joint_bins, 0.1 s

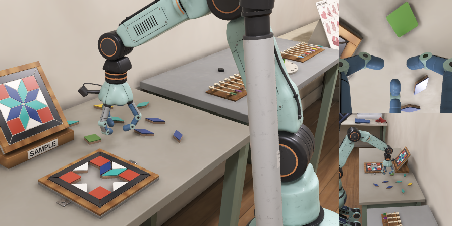R joints -9 9 103 -2 56 91, 437 74 42, 0 1 -100, 15 -99 -1, 39, tips 0 -28 132, 24 13 132, -24 13 133. Torso joints 123. Base. Camera -327 895 597, 53 -75 -40, -80 -59 5

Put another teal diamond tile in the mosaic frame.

138 135 116 130 131 116 71 128 128 128 128 128 128 128 128 128 128 128 128 128
